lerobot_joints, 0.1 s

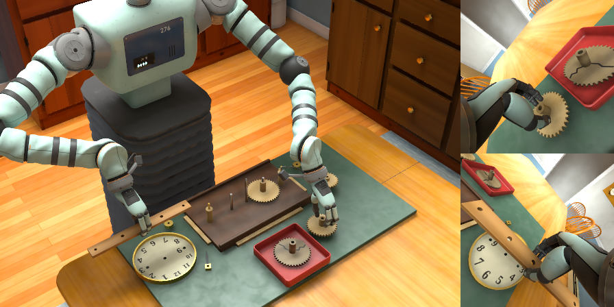R joints 43 76 -65 129 47 -72 100, 413 -266 136, 0 0 -100, 100 0 0, 27, tips 13 19 104, 18 59 105, 4 59 105. L joints 53 33 -57 66 48 -60 67, 619 176 58, 0 0 -100, -100 0 0, 29, tips 12 -19 104, 20 -60 105, 5 -60 105. Torso joints 287. Base. Camera 1453 -682 1264, -64 43 -63, 58 81 -3
{"right_j1.pos": 42.6, "right_j2.pos": 76.3, "right_j3.pos": -65.2, "right_j4.pos": 128.7, "right_j5.pos": 46.6, "right_j6.pos": -72.3, "right_j7.pos": 100.1, "right_grip.pos": 33, "right_thumb_x.pos": 12.8, "right_thumb_y.pos": 19.5, "right_thumb_z.pos": 104.4, "right_index_x.pos": 17.9, "right_index_y.pos": 58.6, "right_index_z.pos": 105.0, "right_middle_x.pos": 3.5, "right_middle_y.pos": 59.0, "right_middle_z.pos": 105.0, "left_j1.pos": 53.4, "left_j2.pos": 33.2, "left_j3.pos": -56.5, "left_j4.pos": 66.2, "left_j5.pos": 47.5, "left_j6.pos": -59.7, "left_j7.pos": 67.2, "left_grip.pos": 36, "left_thumb_x.pos": 12.4, "left_thumb_y.pos": -18.9, "left_thumb_z.pos": 104.1, "left_index_x.pos": 20.1, "left_index_y.pos": -60.3, "left_index_z.pos": 105.2, "left_middle_x.pos": 4.9, "left_middle_y.pos": -60.0, "left_middle_z.pos": 105.5, "t1.pos": 287.0, "forward.pos": 0.0, "left.pos": 0.0, "turn_left.pos": 0.0}

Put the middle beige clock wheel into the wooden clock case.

{"right_j1.pos": 42.6, "right_j2.pos": 76.4, "right_j3.pos": -65.2, "right_j4.pos": 128.7, "right_j5.pos": 46.6, "right_j6.pos": -72.3, "right_j7.pos": 100.1, "right_grip.pos": 15, "right_thumb_x.pos": 13.9, "right_thumb_y.pos": 38.4, "right_thumb_z.pos": 99.4, "right_index_x.pos": 16.8, "right_index_y.pos": 47.0, "right_index_z.pos": 102.2, "right_middle_x.pos": 3.7, "right_middle_y.pos": 53.5, "right_middle_z.pos": 103.2, "left_j1.pos": 53.4, "left_j2.pos": 33.2, "left_j3.pos": -56.5, "left_j4.pos": 66.3, "left_j5.pos": 47.6, "left_j6.pos": -59.8, "left_j7.pos": 67.2, "left_grip.pos": 31, "left_thumb_x.pos": 12.4, "left_thumb_y.pos": -21.9, "left_thumb_z.pos": 104.1, "left_index_x.pos": 20.1, "left_index_y.pos": -58.3, "left_index_z.pos": 105.2, "left_middle_x.pos": 4.9, "left_middle_y.pos": -57.0, "left_middle_z.pos": 105.5, "t1.pos": 287.0, "forward.pos": 0.1, "left.pos": 0.0, "turn_left.pos": 0.0}
